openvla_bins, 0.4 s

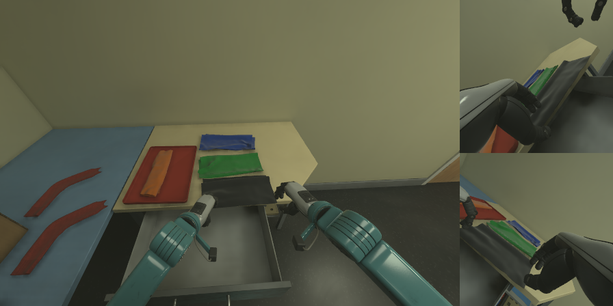R 160 154 529, -20 47 86, -15 -88 44, 20, tips 15 29 124, 21 64 125, 4 64 125. L -65 203 573, 9 49 87, -26 85 -46, 40, tips 15 -20 124, 21 -74 125, 4 -74 125. Base. Head 0 41. Camera 1388, 0 -75 -66

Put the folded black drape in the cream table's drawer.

128 128 128 128 128 128 54 128 128 128 128 128 128 128 128 128 128 128 128 128 128 128 105 128 128 128 128 128 128 128 128 128 138 132 128 128 128
